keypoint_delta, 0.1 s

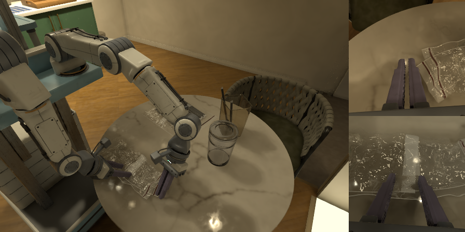R -188 645 458, 45 78 43, 69 0 -72, 42. L -45 606 344, -34 88 -32, -69 0 72, 6. Camera 1411, 0 64 77, 100 0 0

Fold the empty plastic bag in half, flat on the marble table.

R500503501499500498499500498 L506499501497500503503500497
